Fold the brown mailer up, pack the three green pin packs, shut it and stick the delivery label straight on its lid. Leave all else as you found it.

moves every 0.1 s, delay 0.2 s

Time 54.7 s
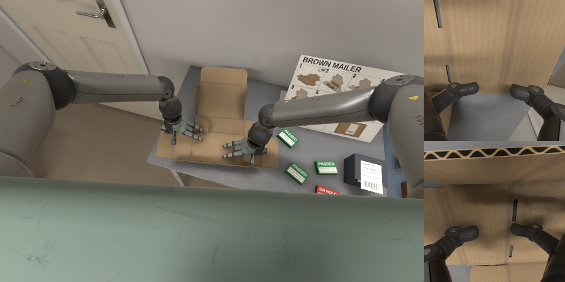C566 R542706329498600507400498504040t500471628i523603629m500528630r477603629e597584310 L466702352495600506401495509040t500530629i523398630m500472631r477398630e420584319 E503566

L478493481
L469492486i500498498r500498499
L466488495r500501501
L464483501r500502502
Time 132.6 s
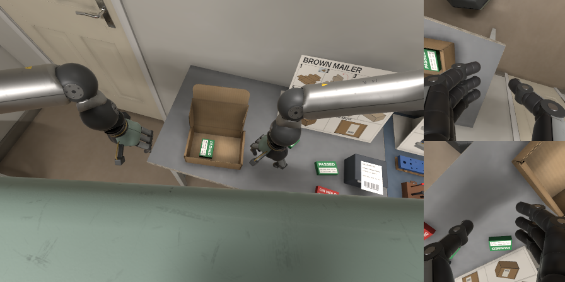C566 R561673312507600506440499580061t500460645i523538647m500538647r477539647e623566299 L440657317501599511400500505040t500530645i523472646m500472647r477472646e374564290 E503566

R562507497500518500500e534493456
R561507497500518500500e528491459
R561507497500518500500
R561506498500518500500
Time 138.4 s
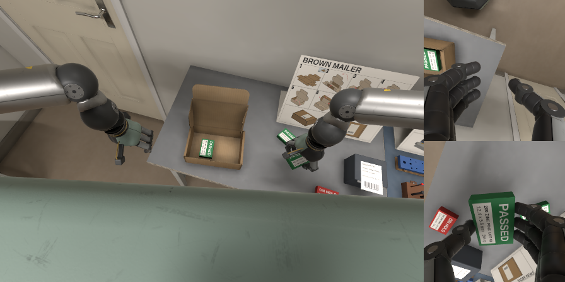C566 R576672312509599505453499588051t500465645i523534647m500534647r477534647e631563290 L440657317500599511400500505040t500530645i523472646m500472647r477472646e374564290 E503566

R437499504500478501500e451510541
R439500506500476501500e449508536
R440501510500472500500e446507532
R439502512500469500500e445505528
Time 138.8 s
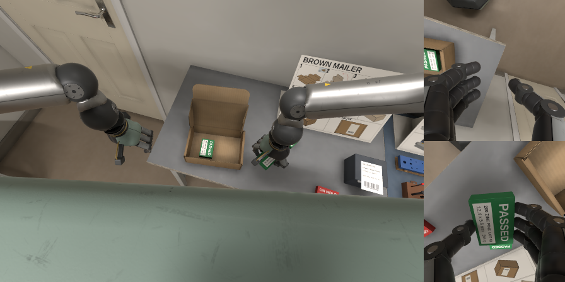C566 R549672314506599508426499568051t500465645i523534647m500534647r477534647e610568308 L440657317501599511400500505040t500530645i523472646m500472647r477472646e374564290 E503566

R440502514500468500500e448504522
R443503516500469501500e450502517
R460511520501478501500
R479520524501487501500
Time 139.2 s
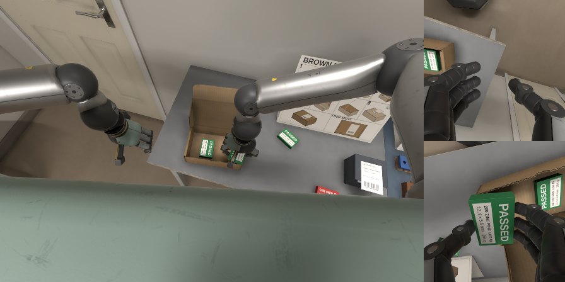C566 R522674320503600509403500526051t500465645i523534647m500534647r477534647e586570318 L440657317501599511400500505040t500530645i523472646m500472647r477472646e374564290 E503566

R494529519500494501500
R502535512
R503538505501500500500
R502536501e490520494
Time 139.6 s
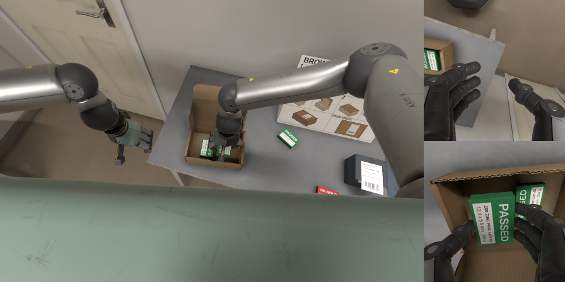C566 R516687328501600510401500514051t500465645i523534647m500534647r477534647e579576318 L441656317501599511400500505040t500530645i523472646m500472647r477472646e374564290 E503566

R502527498e492515495
R501516499e496509497
R502507499
R502501499
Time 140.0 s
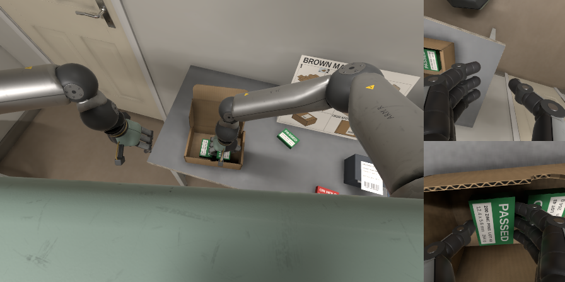C566 R516699329501599510401500514051t500465645i523533647m500534647r477534647e576583316 L441657317501599511400500505040t500530645i523472646m500472647r477472646e374564289 E503566

hold
hold
hold
hold
Rt500509498i500496499m500495499r500495499
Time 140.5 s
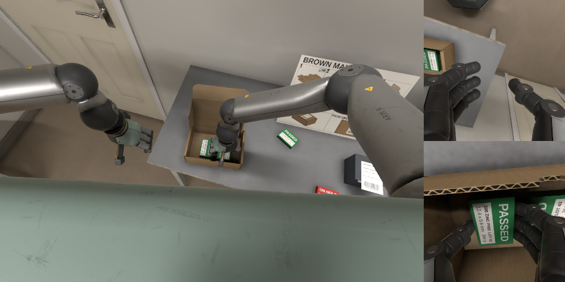C566 R516700329501599510401499514051t500465645i523533647m500533647r477534647e576584316 L440656317501599511400500505040t500530645i523472646m500472647r477472646e374564289 E503566

Rt500501500i500501500m500499500r500499500
Rt500499500m500501500r500501500
Ri500501500m500501500r500501500
Rt500500499i500502500m500501500r500501500
Rt500499500m500502500r500502500
Rt500497500i500506500m500504500r500504500
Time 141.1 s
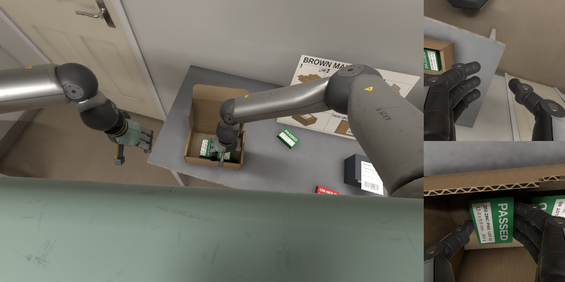C566 R516700329501599510401499514054t500463645i523534647m500535647r477535647e576584316 L440656317501599511400500505040t500530645i523472646m500472647r477472646e374564290 E503566

Rt500497500i500507500
Rt500497500i500507500
Rt500497500i500506500
Ri500505500
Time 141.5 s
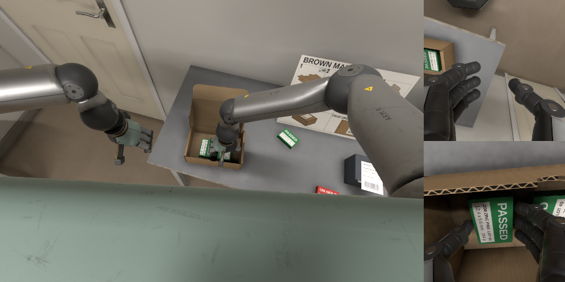C566 R516700329501599510401500514059t500461645i523537647m500538647r477538647e576584316 L441656317501599511400500505040t500530645i523472646m500472647r477472646e374564290 E503566

hold
Rt500498499
R501499499
R502489499
R504471499
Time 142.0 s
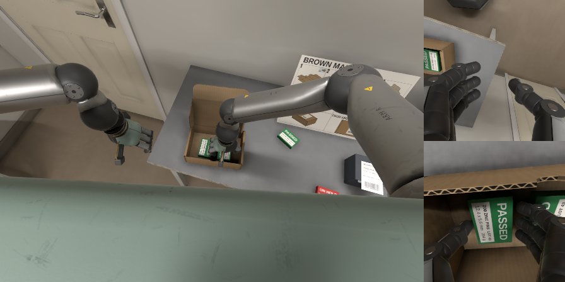C566 R516700329501599510401500514061t500460645i523539647m500538647r477539647e576584316 L441656317501599511400500505040t500530645i523472646m500472647r477472646e374564290 E503566

R503457495i500499500
R501453487t500501501i500497500e510474507
R505457480500498500500e512475505
R515465474500494500500e519479501
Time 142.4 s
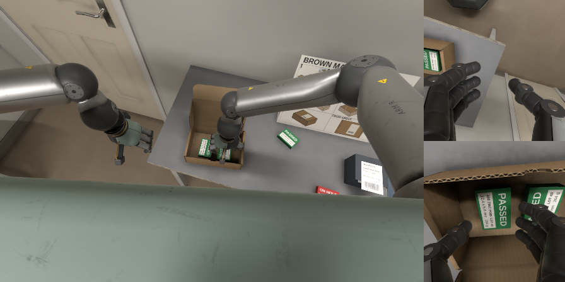C566 R517686328501599511401499514063t500458644i523541647m500538647r477539647e581575318 L441656317501599511400500505040t500530645i523472646m500472647r477472646e374564289 E503566

R531476474499490500500t500501500
R549488480499485499500
R560495485500481500500
R562498488499480500500e562486470
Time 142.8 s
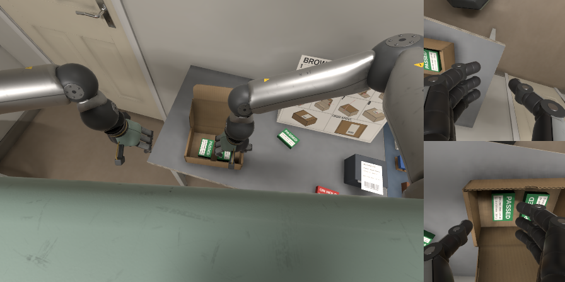C566 R527673318500599511400499502061t500459645i523539647m500538647r477539647e596567316 L441657317501599511400500505040t500530645i523472646m500472647r477472646e375564290 E503566

R559500496499481500500e555485467
R554502507500482500500e546485467
R552504521500483500500e538487469
R548507532500484500500e525491477
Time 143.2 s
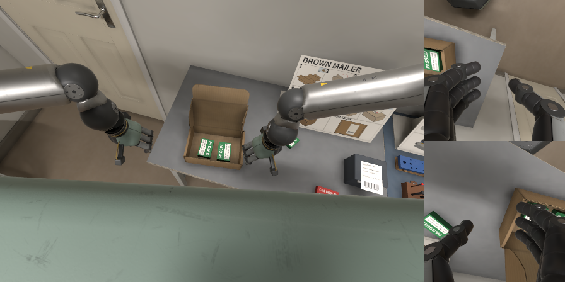C566 R549673315497599510403499477061t500460645i523539647m500538647r477539647e615562306 L440656317501599511400500505040t500530645i523472646m500472647r477472646e373564290 E503566

R547509539500485500500e515494485
R546509541500485500500e511500488
R548508541501485500500e507504491
R547508539501485500500
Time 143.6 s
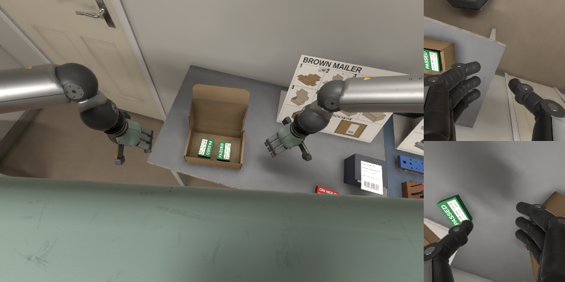C566 R571676328494599509411499454061t500460645i523539647m500538647r477539647e628558295 L440656317501599511400500505040t500530645i523472646m500472647r477472646e374564290 E503566

R535506530501488499500
R516502513
R503499502
R499499499500500500500
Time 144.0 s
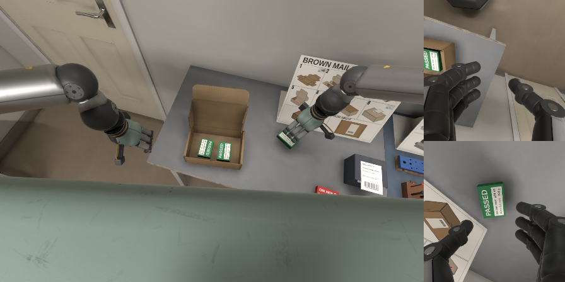C566 R590680346493599508423500436061t500460645i523539647m500538647r477539647e629559293 L440657317500599511400500505040t500530645i523472646m500472647r477472646e373564290 E503566

hold
hold
R497516499t500497500i500503500m500504500r500504500
R494533498500499500500t500493500i500507500m500507500r500507500
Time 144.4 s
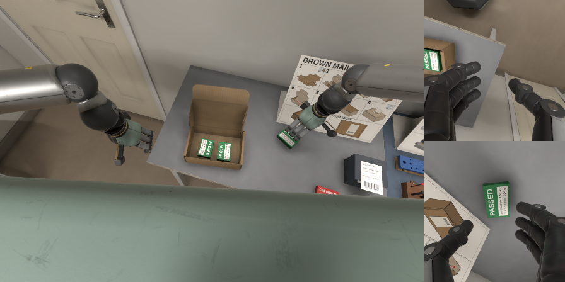C566 R591680346493599508424500435061t500460645i523539647m500538647r477539647e629559293 L440657317501599511400500505040t500530645i523472646m500472647r477472646e374564290 E503566

R495536499m500507500
R497531500501499500500
R498527498e491522502
R500523498e492521501
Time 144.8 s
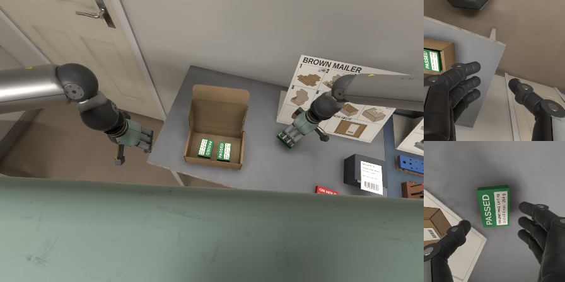C566 R589693346492599508424499435072t500454645i523545647m500544647r477544647e624568297 L440657317501599511400500505040t500530645i523472646m500472647r477472646e374564289 E503566

R500513498
R500503499r500501500
hold
hold
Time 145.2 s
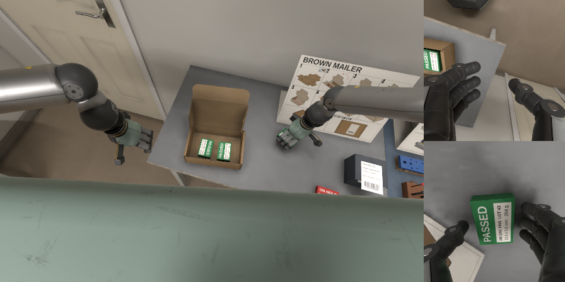C566 R588701346492599508425499434075t500453645i523546647m500546647r477545647e622573297 L440656317501599511400500505040t500530645i523472646m500472647r477472646e374564290 E503566

hold
Rt500502500i500498500m500499500r500499500
Rt500505500i500495500m500495500r500495500
hold
Rt500505500i500495500m500495500r500495500
Rt500505500i500495500m500495500r500495500
Rt500505500i500495500m500495500r500495500
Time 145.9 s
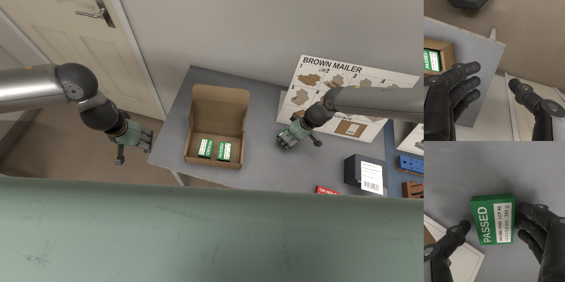C566 R588701346492599508424500434067t500457645i523542647m500542647r477542647e622573297 L440656317501599511400500505040t500530645i523472646m500472647r477472646e374564290 E503566

Rt500505500i500495500m500495500r500495500
Rt500505500i500495500m500495500r500495500
Rt500505500i500495500m500495500r500495500
Rt500505500i500495500m500495500r500495500
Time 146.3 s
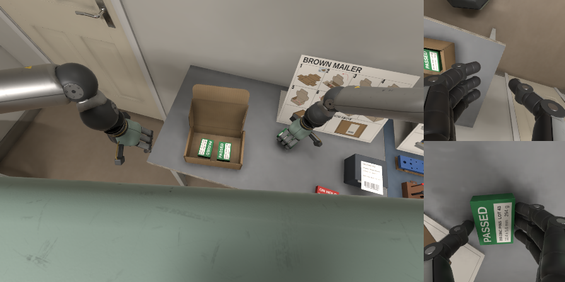C566 R588701346492599508424500434056t500462645i523536647m500536647r477536647e622573296 L440656317501599511400500505040t500530645i523472646m500472647r477472646e374564290 E503566

Rt500501500i500499500m500499500r500499500
Rt500506499i500497499m500497499r500497499
Rt500513498i500494499m500494499r500494499
Rt500517496i500491498m500491498r500491498
hold
Rt500517496i500490498m500489498r500490498
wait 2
R500482499
R500464499
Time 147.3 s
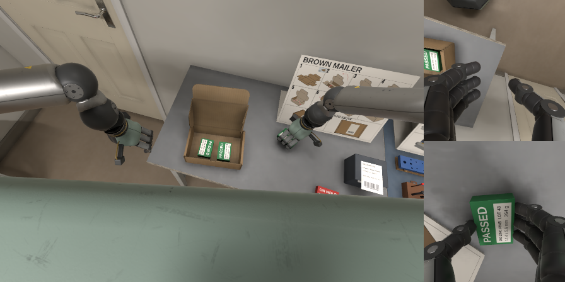C566 R588701346492599508424500434051t500465645i523534646m500534647r477534647e622573296 L440656317501599511400500505040t500530645i523472646m500472647r477472646e374564290 E503566

R499450500
R497445497
R490450491500503500500
R481463482499507500500e507483495
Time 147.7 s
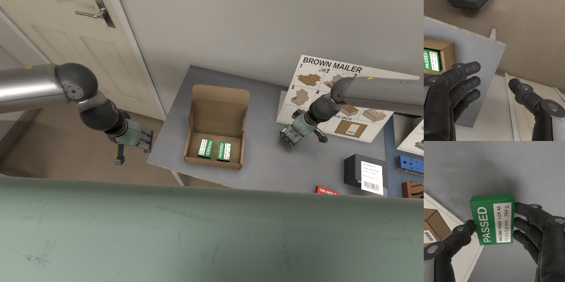C566 R588685345492599509424500434051t500465645i523534646m500534647r477534647e629563292 L440656317501599511400500505040t500530645i523472646m500472647r477472646e373564289 E503566

R469479470499511500500e502492499
R460492462499514500500
R455498458500515500500
R454499458500515500500
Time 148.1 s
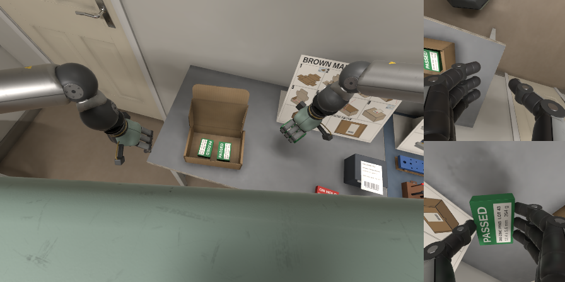C566 R578672336494599509417500444051t500465645i523534646m500534647r477534647e631559291 L440656317501599511400500505040t500530645i523472646m500472647r477472646e373564290 E503566

R453499460500515500500
R453499467500516500500e472513526
R449500479499516501500e460513533
R446501493499515501500e451515535
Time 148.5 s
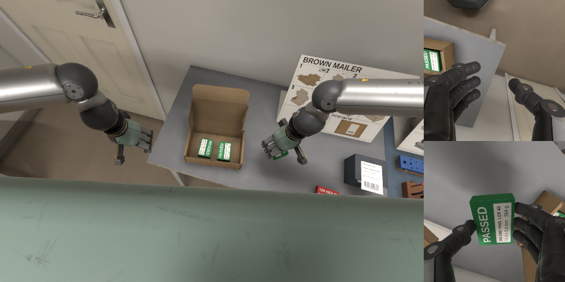C566 R558672319496599511406500465051t500465645i523534646m500534647r477534647e623565298 L440656317501599511400500505040t500530645i523472646m500472647r477472646e374564290 E503566

R443501504500515500500e443515535
R441501510500516500500e438512532
R440500513500516500500
R443501513500515500500
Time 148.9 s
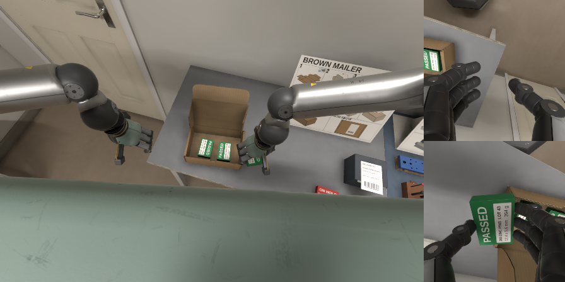C566 R534673317498599511401500488051t500465645i523534646m500534647r477534647e599571313 L440657317501599511400500505040t500530645i523472646m500472647r477472646e374564290 E503566

R449504515500513500500
R459509517501511500500
R477519520501507501500
R496528521
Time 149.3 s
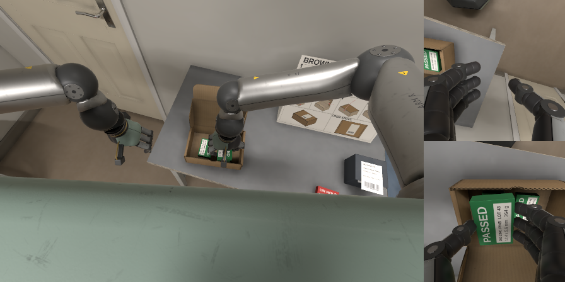C566 R510675323501600510400500510051t500465645i523534646m500534647r477534647e575577319 L441657317501599511400500505040t500530645i523472646m500472647r477472646e374564290 E503566

R504535514e494514495
R504535505
R502526499
R502515498
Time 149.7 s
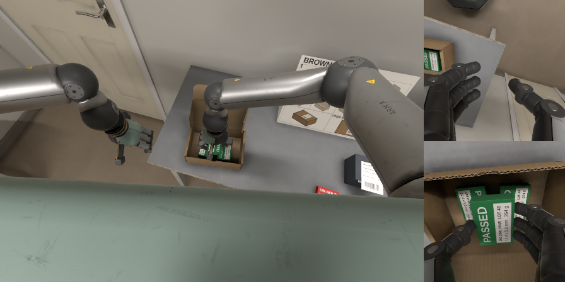C566 R507689330501600510401500514051t500465645i523534646m500534647r477534647e571583316 L441657317501599511400500505040t500530645i523472646m500472647r477472646e374564290 E503566

R502506499
hold
hold
hold
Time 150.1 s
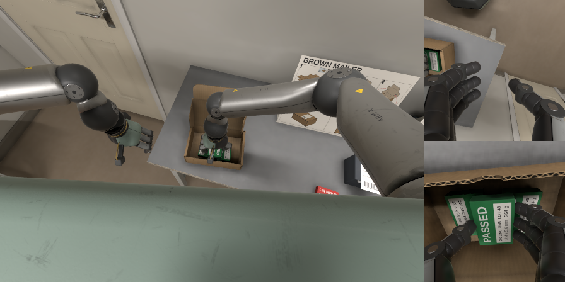C566 R507695330501599510401499514051t500465645i523534646m500534647r477534647e571586315 L441657317501599511400500505040t500530645i523472646m500472647r477472646e374564290 E503566

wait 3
R501499499
hold
hold
Rt500513497i500492499m500492499r500493499
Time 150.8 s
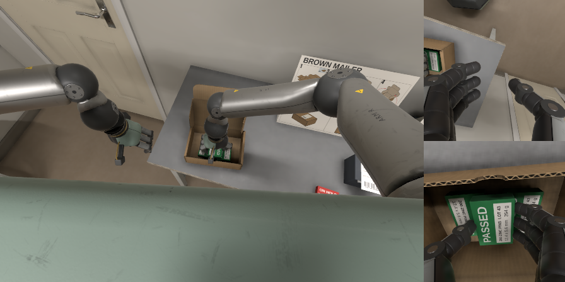C566 R507695330501599510401499514053t500464645i523535647m500535647r477535647e571586315 L441657317501599511400500505040t500530645i523472646m500472647r477472646e374564290 E503566

Rt500504500i500497500m500497500r500497500
Rt500499500i500501500m500501500r500501500
hold
Rt500499500i500501500m500501500r500501500
Ri500501500m500501500r500501500
Rt500497500i500503500m500503500r500503500
Rt500496500i500503500m500503500r500503500
hold
Rt500498500i500501500r500501500
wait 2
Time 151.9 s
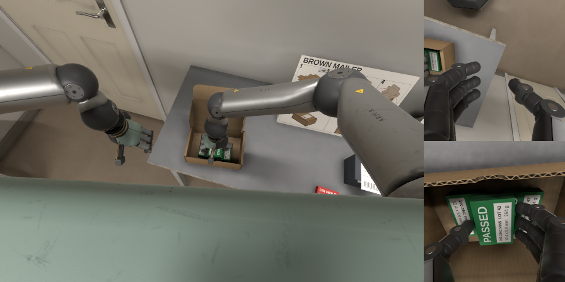C566 R507695330501599510401499514060t500460645i523538647m500538647r477538647e571586315 L441657317501599511400500505040t500530645i523472646m500472647r477472646e374564290 E503566

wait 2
R501496498
R503482498
R504466496
R503459487
R504460477e507479507
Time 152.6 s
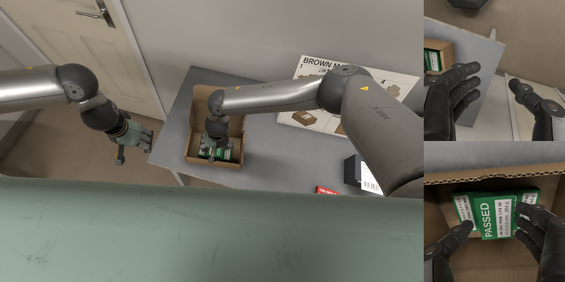C566 R508687330500599511401499514061t500460645i523538647m500538647r477538647e574582317 L441657317501599511400500505040t500530645i523472646m500472647r477472646e374564290 E503566

R515466476e512471508
R530473479500499499500e525470505
R544480484
R553485488499498500500
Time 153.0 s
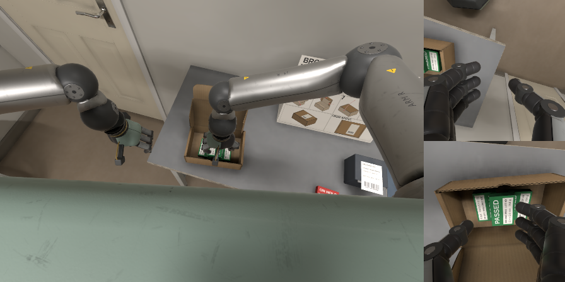C566 R515672321501599511401499513061t500460645i523538647m500538647r477538647e581571319 L441657317501599511400500505040t500530645i523472646m500472647r477472646e375564290 E503566

R556487489
R556487490499498500500
R554487489500498500500e551482474
R554486489500498500500e551481468
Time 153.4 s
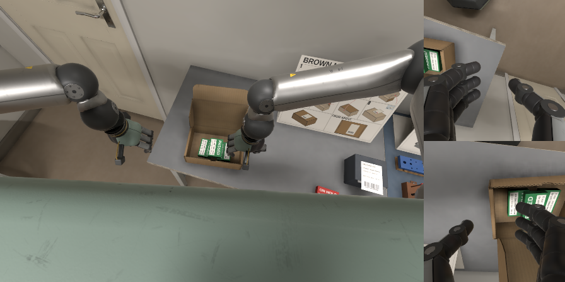C566 R538666316500599511401499510061t500460645i523538647m500538647r477538647e604565312 L440657317501599511400500505040t500530645i523472646m500472647r477472646e374564290 E503566

R555486489500498499500
R554487489499498500500
R555487490499498500500
R552488490500498500500
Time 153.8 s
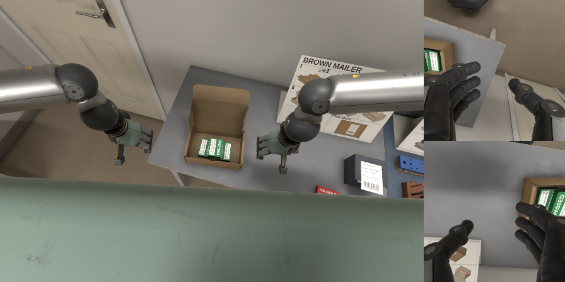C566 R562660312500599511400499507061t500460645i523538647m500538647r477538647e628557295 L440657317501599511400500505040t500530645i523472646m500472647r477472646e374564290 E503566

R530492493
R510497497
hold
hold
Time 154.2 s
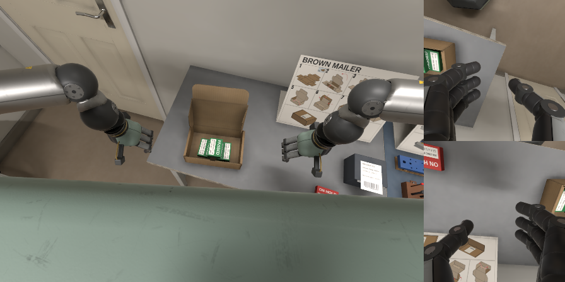C566 R576657310499599511400499505061t500460645i523538647m500538647r477538647e639555280 L440656318500599511400500505040t500530645i523472646m500472647r477472646e373564290 E503566

hold
hold
B499497499
B494490496
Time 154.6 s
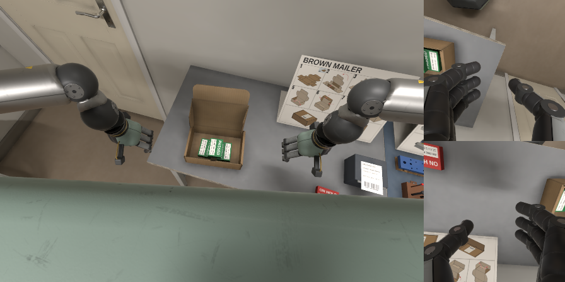C566 R576657310500599511400499505061t500460645i523538647m500538647r477538647e639555280 L440657317501599511400500505040t500530645i523472646m500472647r477472646e374564290 E503566

B487479491
B481468487
B476459483
B472453480
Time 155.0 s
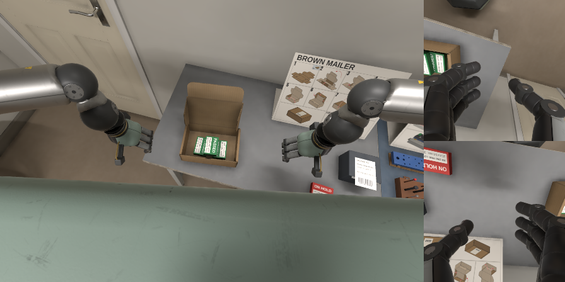C566 R577657309500599510400500505061t500460645i523538647m500538647r477538647e642554278 L442657317501599510400501505040t500530645i523472646m500472647r477472646e376564288 E503566

B469448478
B468446477
B468447477
B469450479
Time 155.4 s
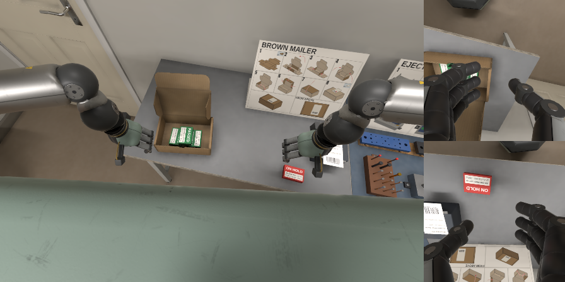C566 R575657310500599511400499505061t500460645i523538647m500538647r477538647e638555280 L440656317500599511400500505040t500530645i523472646m500472647r477472646e373564290 E503566

B473455481
B477462483
B483471487
B489481492
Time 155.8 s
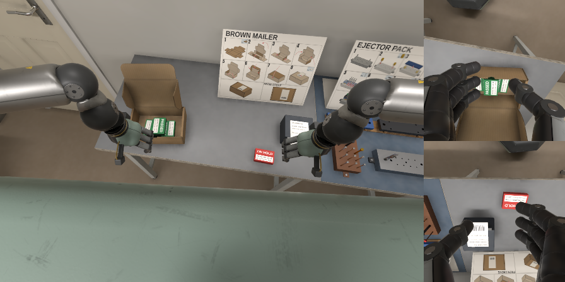C566 R575657311499599511400499505061t500460645i523538647m500538647r477538647e637555281 L440656318500599511400500505040t500530645i523472646m500472647r477472646e372564291 E503566

B495492497
hold
hold
hold
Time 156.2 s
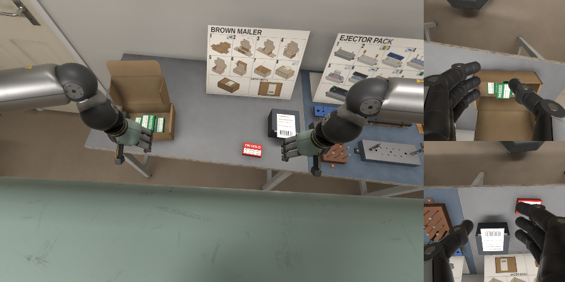C566 R575657311500599511400499505061t500460645i523538647m500538647r477538647e637555281 L439657318500599511400500505040t500530645i523472646m500472647r477472646e372564290 E503566

hold
hold
L498492520500512502500e502492507
L493486543500523503500e506483514
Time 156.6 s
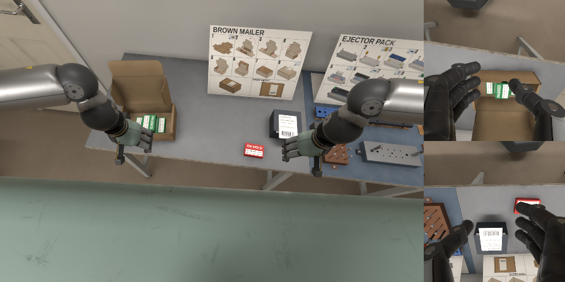C566 R576657310500599511400499505061t500460645i523538647m500538647r477538647e639555280 L440657317501599511400500505040t500530645i523472646m500472647r477472646e374564290 E503566

L491483552499527503500e509478518
L491483551499528503500e512480519
L492482550500528504500e513483519
L493480549501528504500e516485520
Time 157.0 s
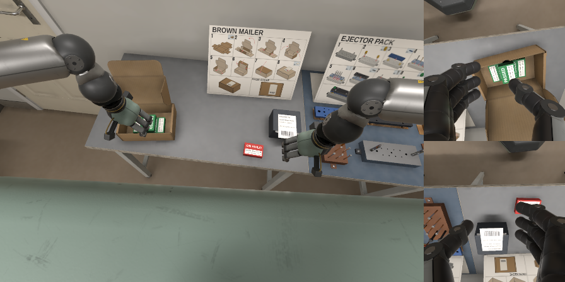C566 R576657310500599511400499505061t500460645i523538647m500538647r477538647e639555280 L437651335501600509407497537040t500530645i523472646m500472647r477472646e376558295 E503566

L494477545500528504500e517480519
L496472543500529503500e519475520
L498467540500530503500e521469519
L499465538501530504500e524463518
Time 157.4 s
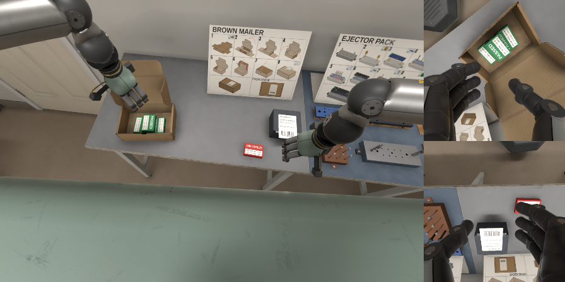C566 R576657310500599511400499505061t500460645i523538647m500538647r477538647e639555280 L434640359500600508436494576040t500530645i523472646m500472647r477472646e384547305 E503566

R500500499 L500469540501530504500e527469518
L500475542500529503500e531481520
L500488546500527503500e537492524
L500499546501524502500e539499524
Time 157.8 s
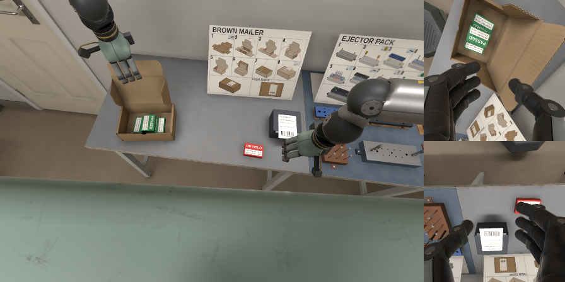C566 R576657310500599511400499505061t500460645i523538647m500538647r477538647e639555280 L433627378500600508476492597040t500530645i523472646m500472647r477472646e395534313 E503566

L500502529501515501500e527503516
L500500508
hold
L499498497
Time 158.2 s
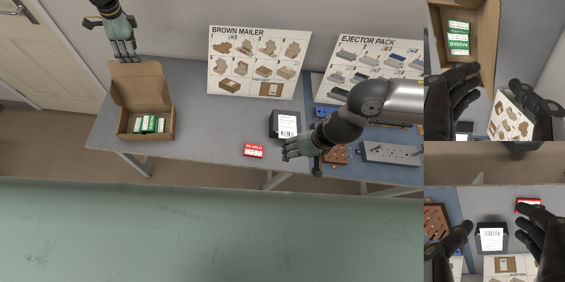C566 R575657310500599510400499505061t500460645i523538647m500538647r477538647e638555279 L433627390500600508499492600040t500530645i523472646m500472647r477472646e406534318 E503566

hold
L500503499t500499500i500501500
L500518497503500500500
L500533494507500500500
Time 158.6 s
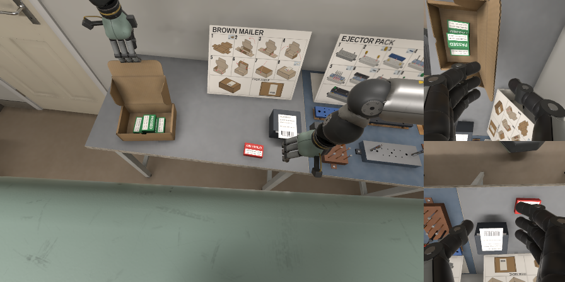C566 R576657310500599511400499505061t500460645i523538647m500538647r477538647e639555280 L433627391500600509499491600040t500530645i523472646m500472647r477472646e406534319 E503566

L498540492509499500500
L498537494511499500500
L499529499518500500500
L500520504525500500500
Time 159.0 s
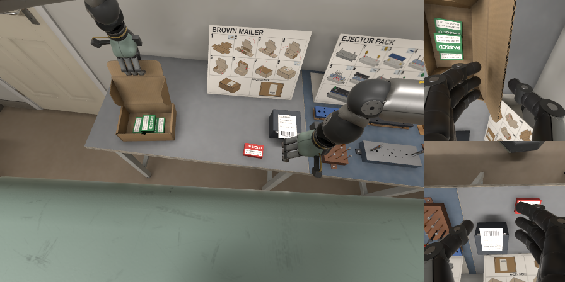C566 R576657310500599511400499505061t500460645i523538647m500538647r477538647e639555279 L433643389499598521498479598039t500529645i523473646m500472647r477472646e398543315 E503566

L500514506529500499500e473516480
L500511507530500499500
L500509507529500500500
L500509506528500500500e487531485
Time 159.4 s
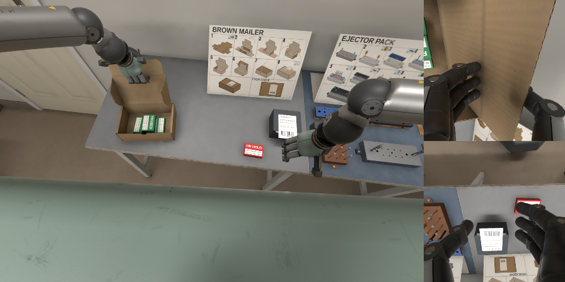C566 R576657310500599511400499505061t500460645i523538647m500538647r477538647e639555280 L433651393499581558499442581039t500529645i523473646m500472647r477472646e387550307 E503566

L500509504526500500500e490537485
L499510501524500500500e496539488
L498511499524500500500i500499501e505541494
L498512496523500500500t500497499m500498500e513544498
